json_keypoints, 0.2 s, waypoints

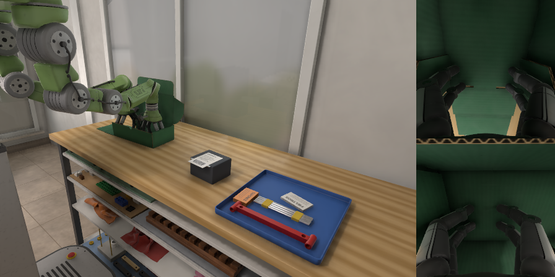R 571 -51 17, 1 1 -100, -10 99 1, 39, tips 19 -28 146, 18 27 146, -18 27 146, -18 -28 146. L 551 129 20, 0 -6 -100, -99 -10 0, 87, tips 18 48 146, 18 -55 146, -18 -47 147, -18 48 147. Base. Camera -262 -1056 508, 74 57 -36, 62 -78 3
{"right": {"points": [570.5, -52.4, 137.3, 574.2, -80.8, 17.1, 568.3, -21.7, 17.6], "thumb": [18.7, -27.9, 146.3], "index": [18.4, 27.4, 146.2], "middle": [-18.4, 27.5, 146.4], "ring": [-18.4, -27.7, 146.0]}, "left": {"points": [550.8, 135.7, 139.4, 497.9, 123.6, 19.7, 604.6, 134.3, 19.5], "thumb": [18.4, 48.2, 146.1], "index": [18.4, -55.1, 146.4], "middle": [-18.4, -47.1, 146.5], "ring": [-18.4, 48.5, 147.4]}, "base": [0.0, 0.0, 0.000]}

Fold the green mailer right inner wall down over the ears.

{"right": {"points": [570.8, -53.9, 129.6, 574.1, -82.0, 9.2, 568.1, -22.4, 10.0], "thumb": [18.6, -28.0, 146.6], "index": [18.4, 27.6, 146.5], "middle": [-18.4, 27.6, 146.4], "ring": [-18.4, -27.4, 146.5]}, "left": {"points": [546.8, 176.6, 138.4, 495.4, 151.4, 19.5, 604.3, 162.4, 20.5], "thumb": [18.4, 47.2, 147.1], "index": [18.4, -57.9, 145.9], "middle": [-18.4, -46.1, 146.5], "ring": [-18.4, 49.5, 147.4]}}
